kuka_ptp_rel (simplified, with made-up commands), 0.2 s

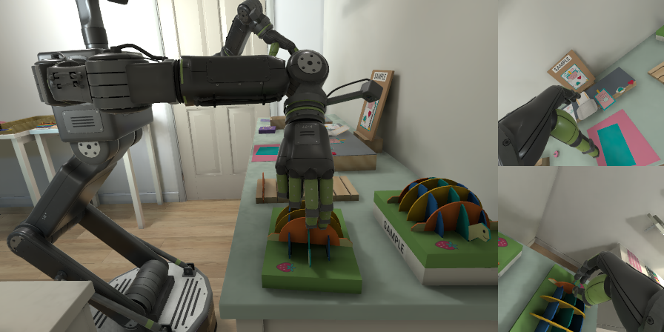R joints 89 43 -91 52 -126 98 -77, 586 -500 97, -1 -1 -100, -9 -100 1, 11, tips 15 34 124, 23 60 126, 6 60 125, -10 40 66, -21 39 59. L joints 91 28 -57 88 57 -101 47, 575 133 285, 0 0 -100, -100 0 0, 96, tips 15 12 123, 21 -106 124, 4 -106 125, -13 -107 122, -28 -104 102. Torso joints 348. Camera 525 -885 312, -8 94 -33, 100 7 -7

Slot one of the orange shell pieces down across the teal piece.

R: PTP_REL {A1 0.70, A2 -0.16, A3 0.02, A4 -0.61, A5 -0.01, A6 0.30, A7 -0.80}
R: GRIP(9.7)
R: SET_thumb({thumb_x 0.1, thumb_y 0.6, thumb_z -1.1})
